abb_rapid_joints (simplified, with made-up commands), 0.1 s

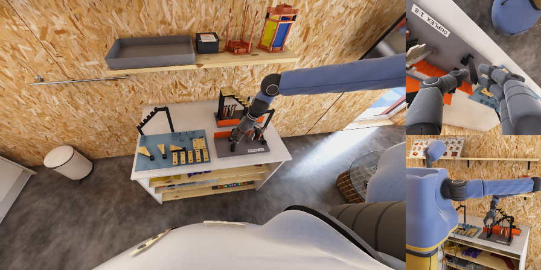R joints 100 59 -120 124 -58 -5 26, 604 -296 164, 5 19 -98, -56 82 13, 19, tips 0 -21 176, 15 19 178, -15 20 178. Torso joints 792. Head -9 52. Camera 131 -19 841, 61 -9 -79, -15 -99 0
MoveAbsJ [100.2,59.5,-120.4,123.6,-58.1,-5.1,26.2], v10, fine, tool0;
g_MoveTo 18.8;
Set_thumb [0.0,-21.5,176.5];
Set_index [15.2,19.3,178.2];
Set_middle [-15.2,20.4,177.9];
Set_torso [792.0];
Set_head [-8.5,51.6];

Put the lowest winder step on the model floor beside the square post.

MoveAbsJ [101.0,59.7,-120.0,124.0,-58.9,-4.5,26.6], v40, fine, tool0;
g_MoveTo 29.0;
Set_thumb [0.0,-29.5,176.5];
Set_index [15.2,27.3,178.2];
Set_middle [-15.2,27.4,177.9];
Set_head [-8.5,51.5];
